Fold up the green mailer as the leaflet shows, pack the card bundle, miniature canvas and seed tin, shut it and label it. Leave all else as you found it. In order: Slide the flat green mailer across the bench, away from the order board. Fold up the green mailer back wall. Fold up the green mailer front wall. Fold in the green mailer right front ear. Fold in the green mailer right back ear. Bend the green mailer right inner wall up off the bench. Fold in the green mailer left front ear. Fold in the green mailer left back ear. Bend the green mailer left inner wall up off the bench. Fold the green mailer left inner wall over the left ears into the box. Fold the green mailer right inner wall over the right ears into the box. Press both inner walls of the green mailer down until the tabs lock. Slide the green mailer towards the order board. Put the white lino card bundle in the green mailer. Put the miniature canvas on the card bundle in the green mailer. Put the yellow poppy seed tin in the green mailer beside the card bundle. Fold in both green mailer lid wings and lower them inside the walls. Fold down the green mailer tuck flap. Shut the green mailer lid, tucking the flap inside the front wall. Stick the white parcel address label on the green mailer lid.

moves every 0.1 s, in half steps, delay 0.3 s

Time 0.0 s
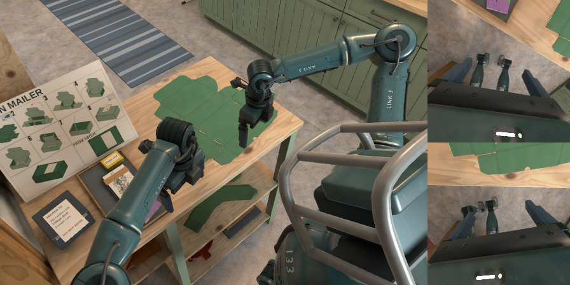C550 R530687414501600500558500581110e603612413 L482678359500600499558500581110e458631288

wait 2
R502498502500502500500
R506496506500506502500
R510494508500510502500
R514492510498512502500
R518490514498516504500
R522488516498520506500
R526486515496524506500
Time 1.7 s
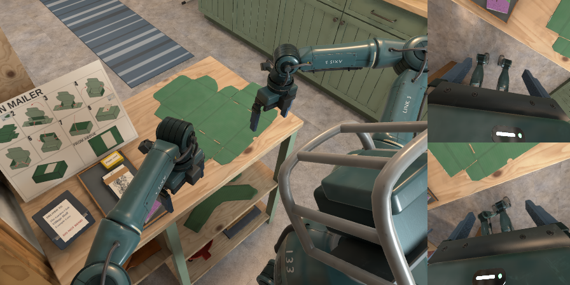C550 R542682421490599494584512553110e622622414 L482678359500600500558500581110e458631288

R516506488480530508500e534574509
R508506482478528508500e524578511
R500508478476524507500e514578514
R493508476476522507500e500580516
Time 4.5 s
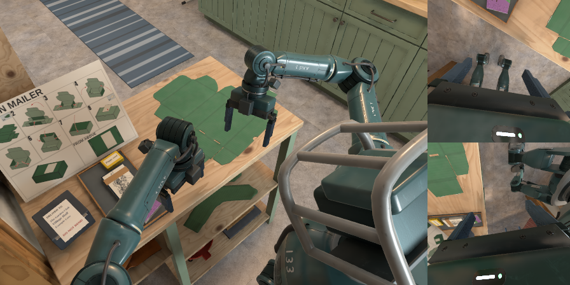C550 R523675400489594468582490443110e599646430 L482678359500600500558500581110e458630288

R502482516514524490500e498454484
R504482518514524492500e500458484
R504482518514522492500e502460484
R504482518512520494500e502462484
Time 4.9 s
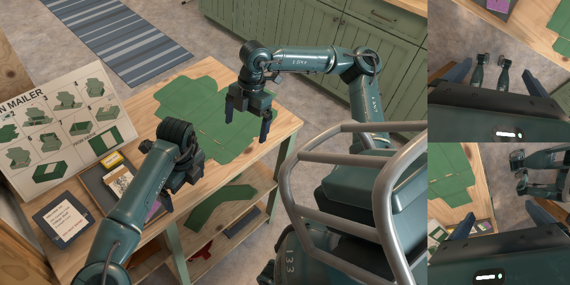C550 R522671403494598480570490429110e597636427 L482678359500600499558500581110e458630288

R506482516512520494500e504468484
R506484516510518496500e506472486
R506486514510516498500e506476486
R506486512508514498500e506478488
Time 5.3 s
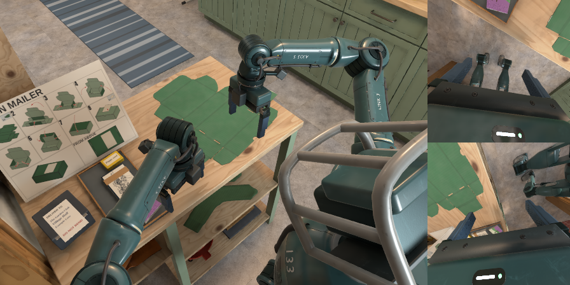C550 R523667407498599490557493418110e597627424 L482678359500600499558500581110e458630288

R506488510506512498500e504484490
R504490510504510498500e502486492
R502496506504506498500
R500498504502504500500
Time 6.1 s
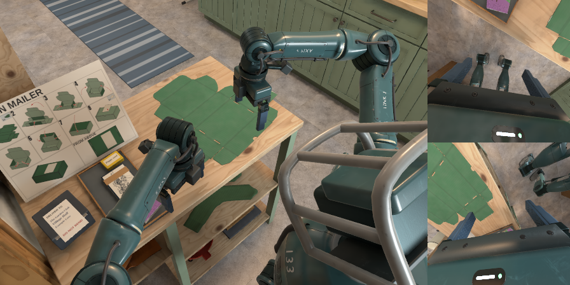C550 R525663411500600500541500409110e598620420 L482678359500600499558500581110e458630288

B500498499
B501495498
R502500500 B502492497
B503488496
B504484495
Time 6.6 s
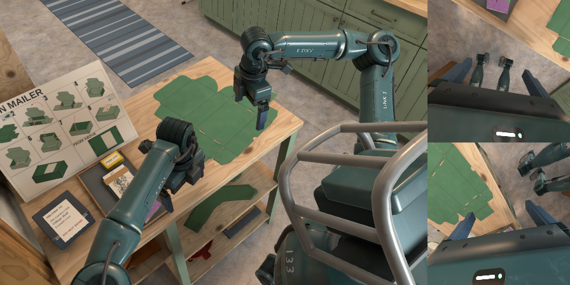C550 R525663411500600500541500409110e599620420 L482678359500600500558500581110e459630288

B505480493
R500500502 B506477492
B506474491
B507472490
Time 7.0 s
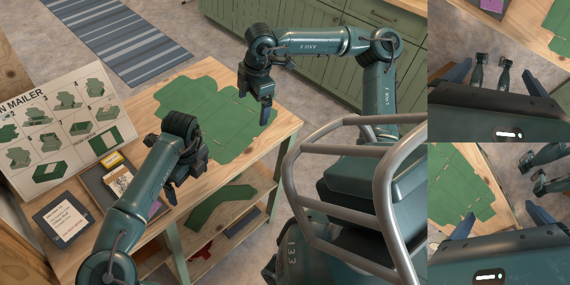C550 R528663416500600500540500408110e602620424 L484678364500600500559500581110e460630294

B507469489
B508467488
B508464487
B508463487
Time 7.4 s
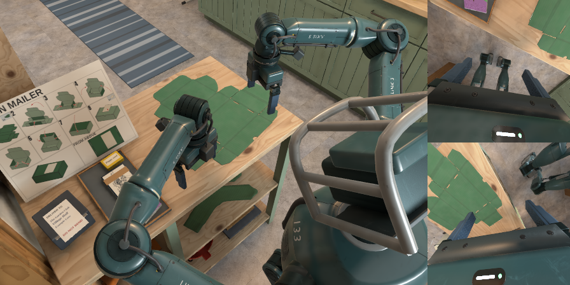C550 R535663427500600500538500407110e609620434 L490678377500600500561500579110e464630307

B509461486
B509461486
B509460486
B509459486
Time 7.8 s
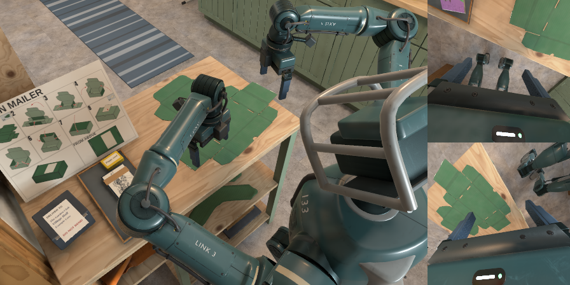C550 R546663442500600500534500406110e620620446 L499678393500600499564500577110e470630324

B510459486
B510460486
B509461486
B509462486
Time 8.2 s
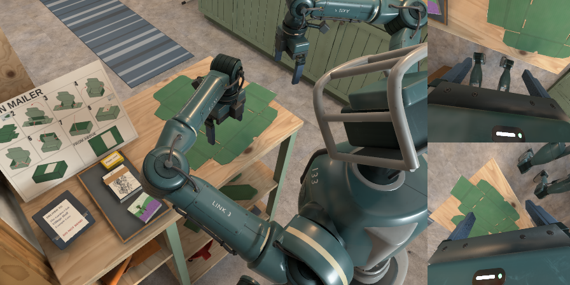C550 R559663459500600500530500405110e633620459 L510678412500600499567500574110e478630344

B508463487
B508465488
B508467488
B507470489
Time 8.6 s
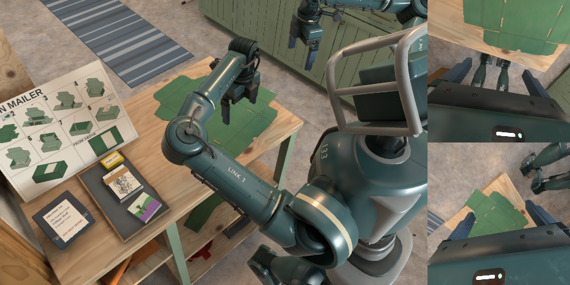C550 R572663475500600500526500404110e646620472 L521678430500600499570500571110e487630364

B506473490
B506475491
B505478492
B505482494
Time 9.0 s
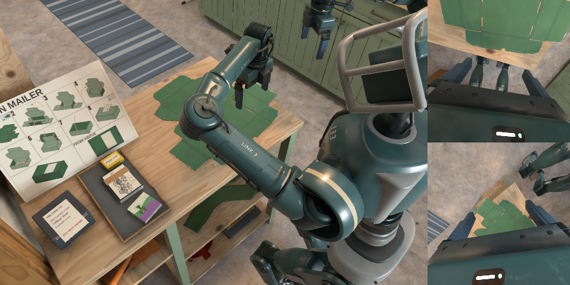C550 R583663488500600500523500403110e657620483 L531678445500600499572500569110e495630380

B504486495
B503489496
B501492497
hold
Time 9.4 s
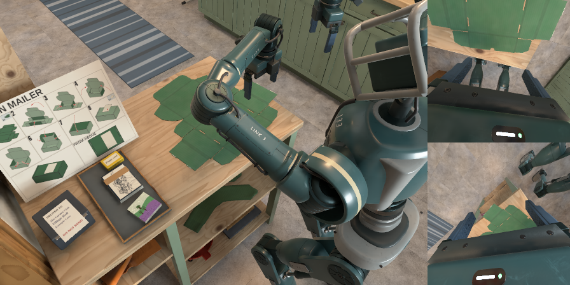C550 R592663497500600500521500402110e665620489 L538678455500600499574500567110e500630390

hold
hold
hold
hold
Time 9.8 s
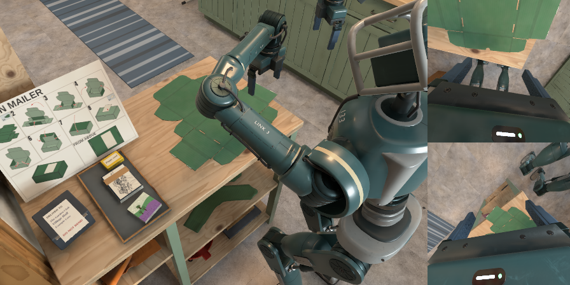C550 R595663500500600500520500402110e668620492 L541678458500600499575500567110e502630394

hold
hold
R460516505498514500491 L467512473502496498495
R420530512496530500481 L435524445502494498490
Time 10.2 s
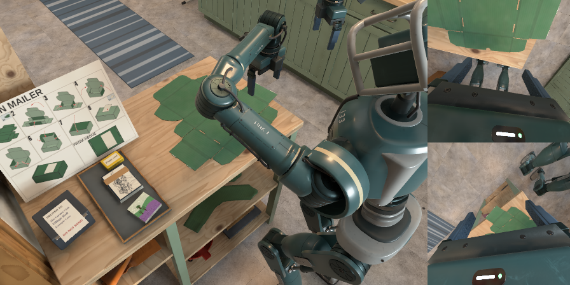C550 R594663499500600500520500402110e668620492 L541678458500600499575500567110e502630394

R396540512496536500500 L414532430502492496500
R396538512496536502484 L416532430502492498495
R400540514496536502500 L420530432504490498500e458526403
R400538514496536502490 L421528434504490498495e468524403
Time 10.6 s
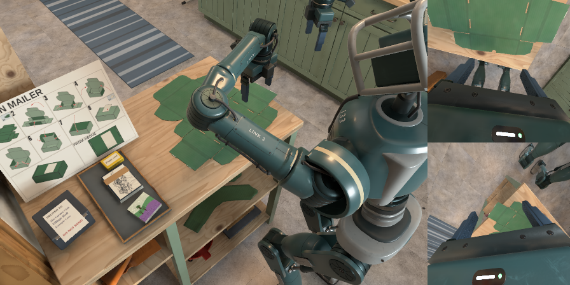C550 R584667501500600498507498400093e661619493 L532681451501600501573499569100e497633387

R398538514496536502500 L419528434502492498500e474528405
R398538514496538502490 L425528438502494498500e482530412
R398538514496538502500 L451518459500496498500
R398540514496536502490 L480508482
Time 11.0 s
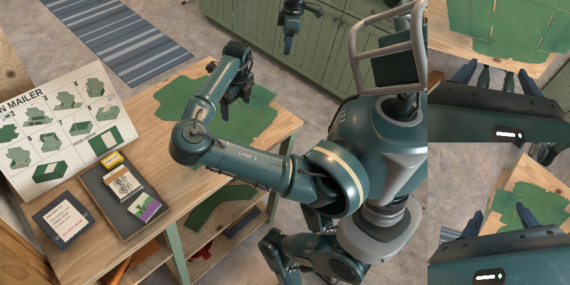C550 R563675504498600495481495402072e641619494 L515688436503600504568495573090e488638367

R398538514496536504500
R402538514496536504490
R410534512496532502500
R420530512496528502500
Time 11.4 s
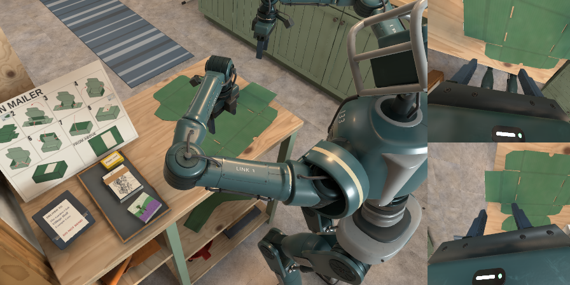C550 R542683507496600493456492410053e619624492 L507691429504600504566494575090e485643354

R436524509498524502500
R464514507500514502500
R488504502
hold
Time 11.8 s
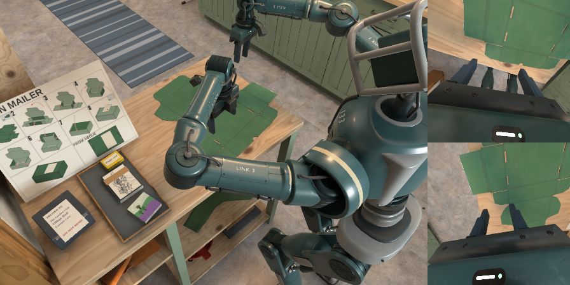C550 R524690509493599491438489423044e599636485 L506691429504600504566495575090e485643355

R500498502500500500500
hold
hold
hold
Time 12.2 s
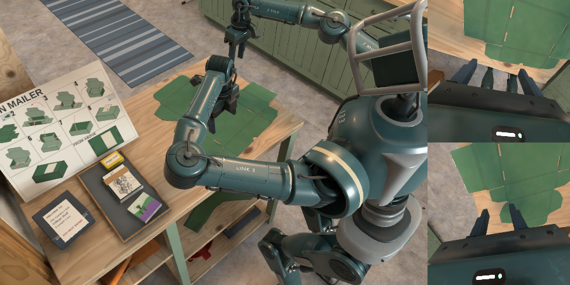C550 R522691510492599492435489425044e593640481 L507691429504600504566495575090e485643355

R500504500 L500502500
R500512500e500508500 L500512500e500512498
R500528500e500522500 L500526500e500528498
R500542500e502536500 L500542500e500540498
R500552500e502544502 L500552500e500546498
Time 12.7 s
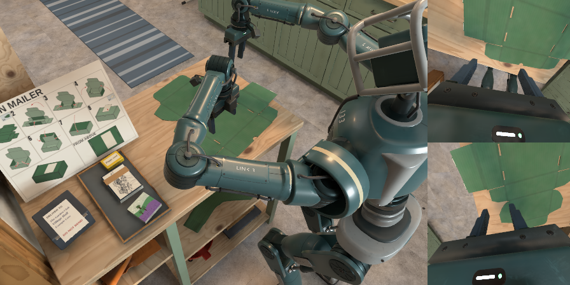C550 R521691510493599491435489425044e592641481 L507691429504600504566495575090e485643355

R500550500e502546502 L500552500e500548498
R500546500e502544502 L500546500e500546498
R500542500e500542502 L500542500e500544498
R500538500e500538500 L500538500e500538500
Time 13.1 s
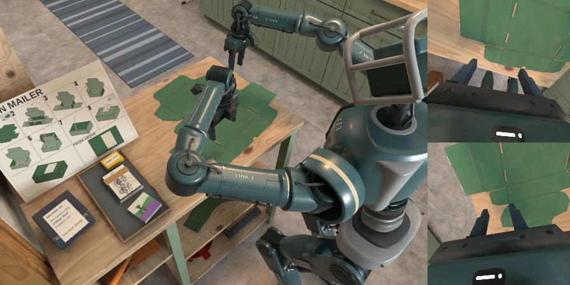C550 R521701510493599492435489425044e593647481 L507701429504600504566495575090e485650355

R500536500e500536500 L500536500e500536500
R500534500e500536500 L500534500e500534500
R500534500e500536500 L500534500e500536500
R500536500e500536500 L500534500e500536498
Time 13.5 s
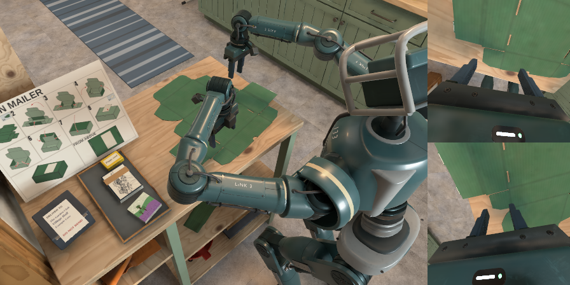C550 R521709510493599491435489425044e593656481 L507709429504600504566495575090e485659355

R500532500e500534498 L500532500e502534500
R500520498e498528496 L500520500e502526500
hold
R500498500
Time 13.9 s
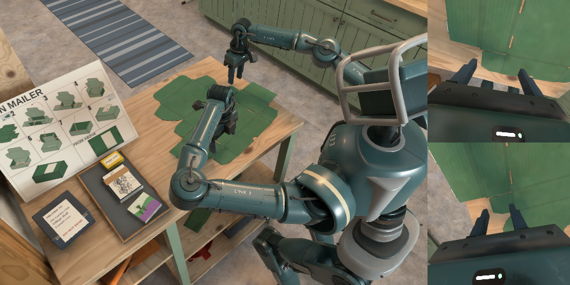C550 R521717510493599491435489425044e593664481 L507717429504600504566495575090e485667355

hold
hold
hold
R504532504 L498532498502498500500
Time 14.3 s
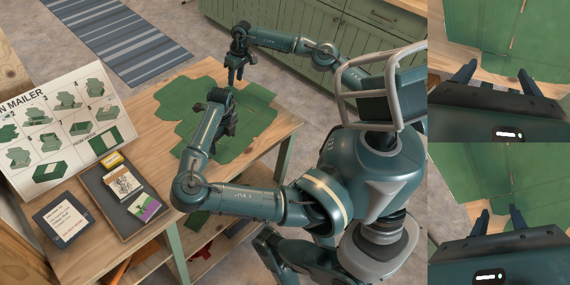C550 R521718510493599491435489425044e593667480 L507718429504600504566495575090e485670355

R506560506 L496558496
R506562506 L496560498
R502540500 L498538500
R502522498 L500522502
R500512494 L500512506
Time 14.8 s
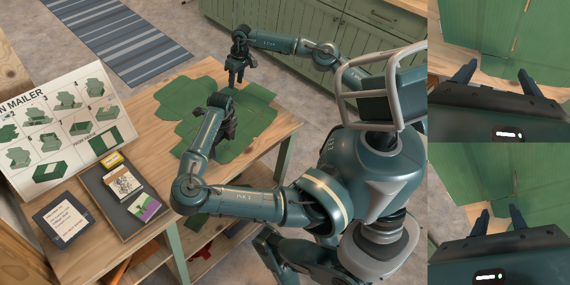C550 R522724510493599492435489425044e594669483 L506724429504600504565494575090e485673354

R500506494 L500504508
R504506492 L502504508
R524506489498504500500 L514504504500504500500
R550506487498506500500 L530502501502508500500
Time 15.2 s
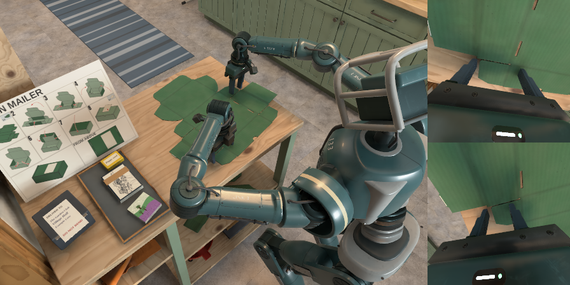C550 R522729510492599492435489425044e595670484 L506730429504600505565494576090e484675354

R566506489498508498500 L544502499502510498500
R570506488498510498500 L548502497502508498500
R568506489498510498500 L544504495500508498500
R568506489498508500500 L544504495500508498500
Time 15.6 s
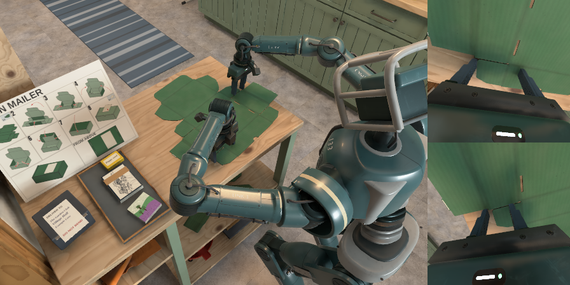C550 R526729509492599492433489426044e602666488 L508730430503600504567495574090e484675356

R568506489498508498500 L546504495500508498500
R570506488498510498500e568488521 L546504497500506498500e502492514
R568504489500510500500e568490519 L544504497500506496500
R562502491500508500500 L544502495500506496500
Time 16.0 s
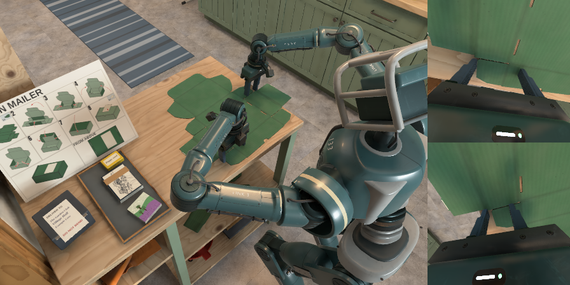C550 R540729507491599493429489430044e616659494 L517730429503600504572495569090e485674358

R536498499 L530502493502504496500
R514498508498502500500 L514496494504502498500
R500496514494502506500 L510472506510498506500
R496496516488500512500 L516450522518498516500
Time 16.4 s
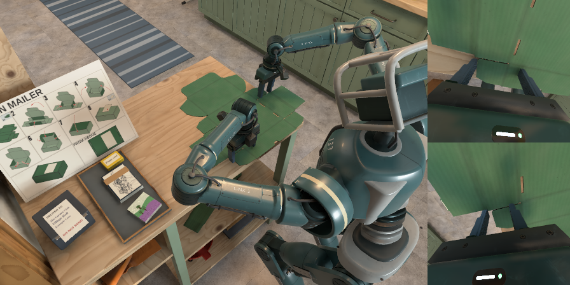C550 R553730504491599493425489435044e630656497 L525730428503600503576496565090e485672362

R490498522482500520500 L525460541527498525500
R487500524479500524500 L531486553533498531500
R490502518481500524500 L535502559537498535500
R496504508482500520500 L537502559539498537500
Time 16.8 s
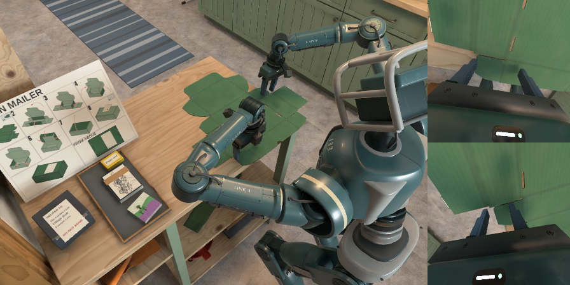C550 R555729507487599489425483436044e634658499 L528724430498599510576495565090e486669363

R498502502488500512500 L537500557539500537500e542468587
R500502500496500506500 L537500557539500535500
L533516551535498531500
L529532541529498525500
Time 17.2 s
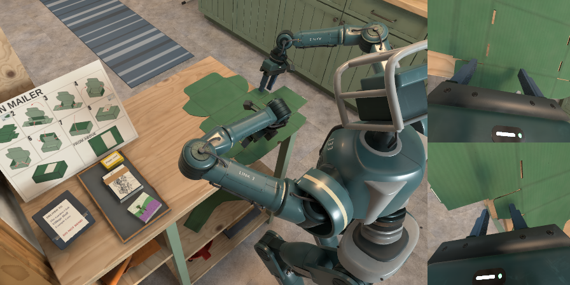C550 R553730510471593476429462440044e640665502 L535723441474590534576498565090e491664377

L517538526518500516500
L506532510
L500522500
hold
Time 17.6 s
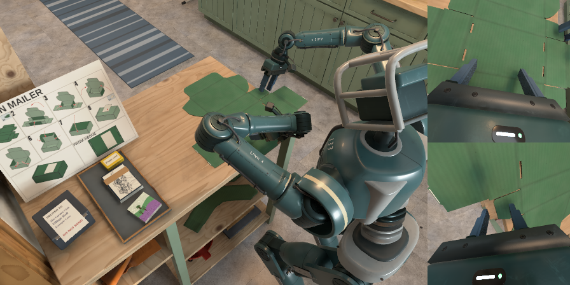C550 R553730510469591474430459441044e641666503 L543726452455571554576500565090e502661396

R498502502
hold
R496500500
R486504496
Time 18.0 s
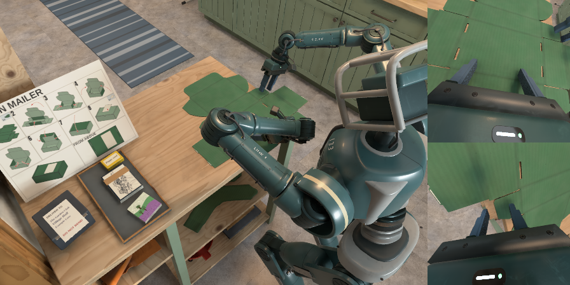C550 R553730510469591474430459441044e641666503 L544728454451566557576500565090e504663400

R476506493
R476500493
R484490492
R492482494
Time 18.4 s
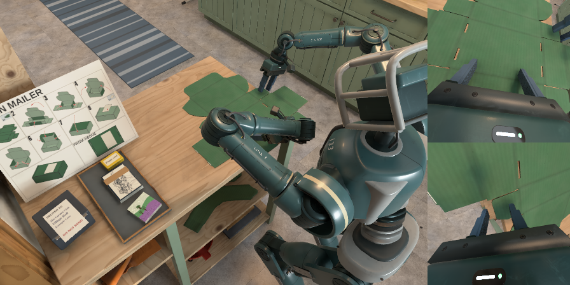C550 R551730509469591474430459441044e640666503 L544728454451566558576500565090e504663400

R494476496498498500500
R492474494
R492472494496500502500
R488472492496500504500
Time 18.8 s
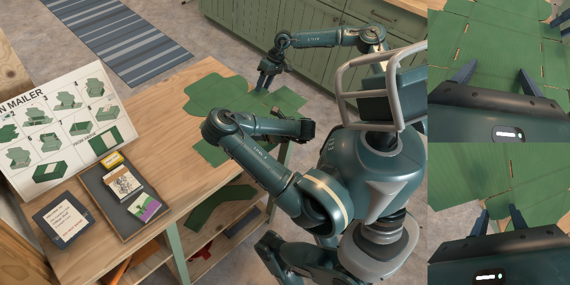C550 R549728508469592474430460441044e637665502 L544728454451565558576500565090e504663400

R486472490496500506500
R484472488496500506500
R484474486494500506500
R482480486494500506500
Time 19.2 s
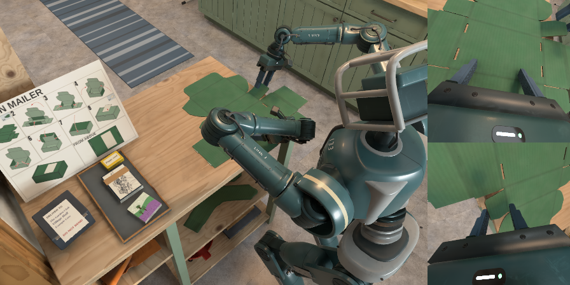C550 R547722507468591472431457441044e637664502 L544728454451566558576500565090e504663400

R482488490494500504482
R482512512496498504500
R483538532496498504475
R485546526
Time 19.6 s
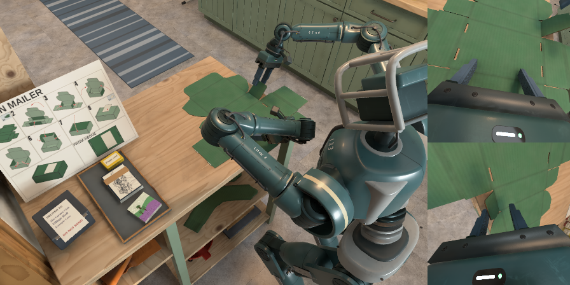C550 R544717504464588470433453443044e636663501 L544728453451566558576500565090e504663400

R486538504500500502487
R488526494
R490520494500500500500e490500498
R494512498
